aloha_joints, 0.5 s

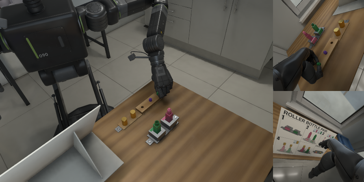R joints 122 44 -77 120 -98 98 -106, 453 -138 283, 0 0 -100, 100 0 0, 96, tips 15 -12 123, 21 106 124, 4 106 125, -13 107 122, -28 104 102. L joints 78 101 -89 134 52 -41 43, 370 379 13, 0 0 -100, -99 11 0, 3, tips 17 -33 106, 18 -59 107, 7 -44 74, -10 -40 66, -22 -39 59. Torso joints 171. Base. Camera 944 115 641, -70 20 -69, 35 93 -9
[1.354, 1.771, -1.556, 2.331, 0.910, -0.709, 0.747, 0.04, 0.017, -0.033, 0.106, 0.018, -0.059, 0.107, 0.007, -0.044, 0.074, -0.010, -0.040, 0.066, -0.022, -0.039, 0.059, 2.137, 0.769, -1.340, 2.097, -1.708, 1.706, -1.844, 1.00, 0.015, -0.012, 0.123, 0.021, 0.106, 0.124, 0.004, 0.106, 0.125, -0.013, 0.107, 0.122, -0.028, 0.104, 0.102, 0.171, 0.000, 0.000, 0.000]

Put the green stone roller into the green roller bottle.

[1.382, 1.751, -1.482, 2.339, 0.991, -0.799, 0.736, 0.00, 0.018, -0.038, 0.104, 0.019, -0.053, 0.105, 0.007, -0.044, 0.068, -0.009, -0.040, 0.061, -0.021, -0.040, 0.056, 2.137, 0.769, -1.340, 2.097, -1.707, 1.706, -1.845, 1.00, 0.015, -0.012, 0.123, 0.021, 0.106, 0.124, 0.004, 0.106, 0.125, -0.013, 0.107, 0.122, -0.028, 0.104, 0.102, 0.171, 0.000, 0.000, 0.000]
